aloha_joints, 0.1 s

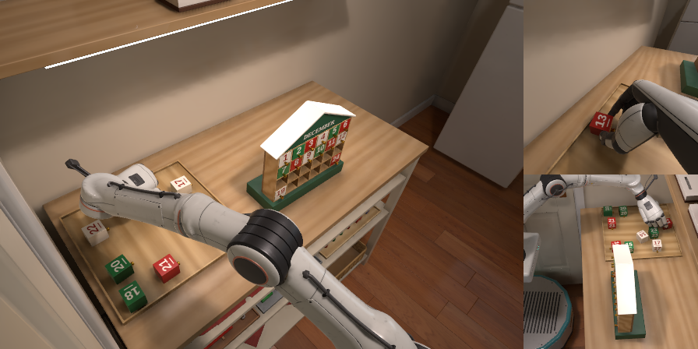R joints -26 51 59 -68 66 114, 875 231 46, 48 18 -86, 33 -94 -1, 20, tips 21 38 176, 21 97 178, 9 62 100, -14 57 90, -30 56 81. Torso joints 448. Base. Camera 89 345 852, 55 -44 -71, -58 -81 6
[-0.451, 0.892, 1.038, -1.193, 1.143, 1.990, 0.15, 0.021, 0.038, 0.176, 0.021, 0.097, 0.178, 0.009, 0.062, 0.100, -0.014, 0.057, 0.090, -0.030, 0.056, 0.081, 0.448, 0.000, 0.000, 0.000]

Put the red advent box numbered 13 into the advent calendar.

[-0.452, 0.879, 1.037, -1.190, 1.154, 1.975, 0.04, 0.023, 0.064, 0.169, 0.026, 0.070, 0.170, 0.009, 0.062, 0.096, -0.014, 0.057, 0.086, -0.029, 0.057, 0.078, 0.448, 0.000, 0.000, 0.000]
